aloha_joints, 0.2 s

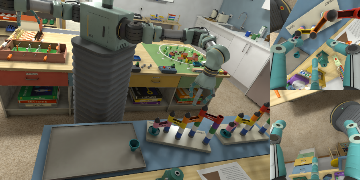R joints 96 25 74 115 35 124 -95, 164 -588 368, 0 0 -100, 0 100 0, 142, tips 0 -82 147, 71 41 147, -71 41 147. L joints 79 125 -80 103 -119 109 59, 108 664 314, 0 0 -100, -44 90 0, 64, tips 0 40 147, 35 -20 146, -35 -20 146. Torso joints 443. Base. Camera 906 669 777, -76 -33 -55, -50 85 17
[1.380, 2.180, -1.391, 1.794, -2.078, 1.908, 1.032, 0.45, 0.000, 0.040, 0.147, 0.035, -0.020, 0.146, -0.035, -0.020, 0.146, 1.678, 0.429, 1.284, 2.009, 0.619, 2.171, -1.657, 1.00, 0.000, -0.082, 0.147, 0.071, 0.041, 0.147, -0.071, 0.041, 0.147, 0.443, 0.000, 0.000, 0.000]

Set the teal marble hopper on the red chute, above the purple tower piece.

[1.437, 2.065, -1.467, 1.932, -2.105, 1.865, 1.212, 0.45, 0.000, 0.040, 0.147, 0.034, -0.020, 0.146, -0.035, -0.020, 0.146, 1.683, 0.430, 1.281, 2.008, 0.615, 2.170, -1.657, 1.00, 0.000, -0.082, 0.147, 0.071, 0.041, 0.147, -0.071, 0.041, 0.147, 0.441, 0.000, 0.000, 0.000]
